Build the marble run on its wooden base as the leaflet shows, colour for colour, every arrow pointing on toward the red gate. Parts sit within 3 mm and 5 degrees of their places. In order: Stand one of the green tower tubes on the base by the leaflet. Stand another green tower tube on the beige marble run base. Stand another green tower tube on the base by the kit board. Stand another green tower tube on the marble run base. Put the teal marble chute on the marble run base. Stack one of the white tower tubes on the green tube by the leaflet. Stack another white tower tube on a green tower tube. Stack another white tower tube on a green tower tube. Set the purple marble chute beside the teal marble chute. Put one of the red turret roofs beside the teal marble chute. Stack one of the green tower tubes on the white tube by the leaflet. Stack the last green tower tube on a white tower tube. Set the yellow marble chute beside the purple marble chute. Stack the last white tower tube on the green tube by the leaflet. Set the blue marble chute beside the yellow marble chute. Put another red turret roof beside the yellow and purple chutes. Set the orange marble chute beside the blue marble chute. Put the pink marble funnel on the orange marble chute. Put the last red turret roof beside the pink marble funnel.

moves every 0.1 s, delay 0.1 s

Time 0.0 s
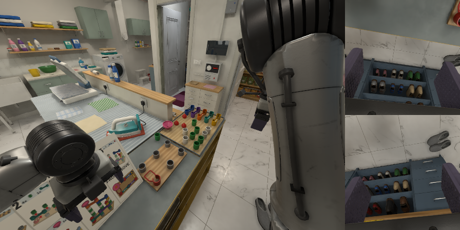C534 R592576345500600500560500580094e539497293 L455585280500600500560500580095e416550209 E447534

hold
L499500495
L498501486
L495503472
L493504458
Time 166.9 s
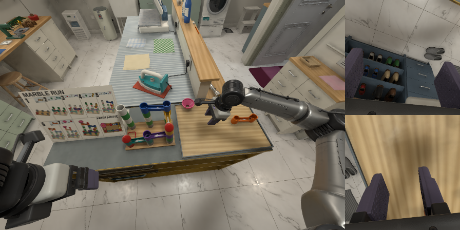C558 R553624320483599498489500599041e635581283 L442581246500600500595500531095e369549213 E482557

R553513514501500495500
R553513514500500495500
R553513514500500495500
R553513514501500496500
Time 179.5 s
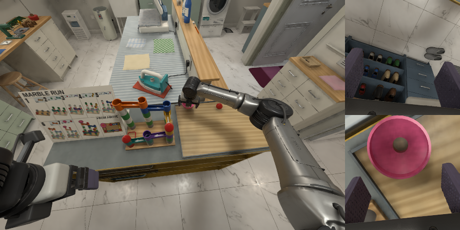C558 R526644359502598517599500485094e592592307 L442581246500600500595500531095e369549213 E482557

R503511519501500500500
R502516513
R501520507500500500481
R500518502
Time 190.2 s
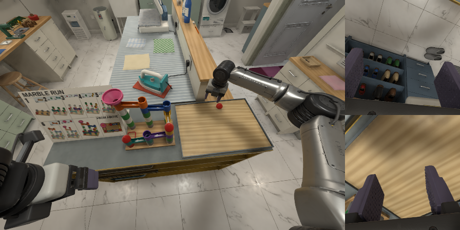C558 R563629357500600502592500462056e620578296 L442581246500600500595500531095e369549213 E482557

R539525510499501500500
R528527507499501500500
R515523503e501504499
R505516501
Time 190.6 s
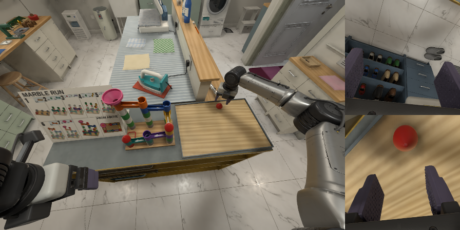C558 R579640361500600499592500460056e623581294 L442581246500600500595500532095e369549213 E482557

R500507501
hold
hold
R503504505
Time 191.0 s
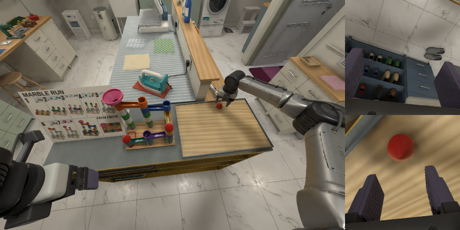C558 R579643361500600500592500460056e623581294 L442581246500600500595500531095e369549213 E482557

R505509510
R505514511
R504518508
R502524504
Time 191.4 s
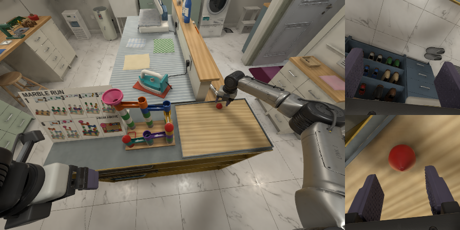C558 R581647365500600500592500460056e619584296 L442581246500600500595500531095e369549213 E482557

R501527502501500500478
R500523500
R500514500
R500506500
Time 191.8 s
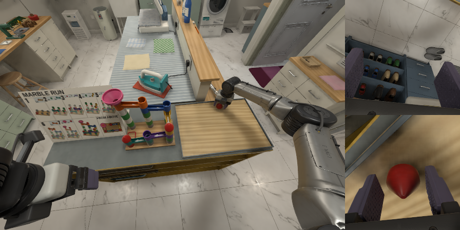C558 R581658366500600500592500460053e617588296 L442581246500600500595500531095e369549213 E482557

hold
hold
R500500500500500500490
R500500500500500500490
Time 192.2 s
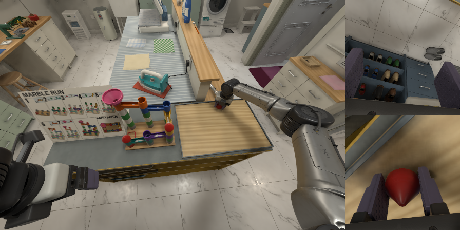C558 R581658366500600501592500460040e617588296 L442581246500600500595500531095e369549213 E482557

R500500500500500500490
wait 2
R500492500
R499481499
R494466498
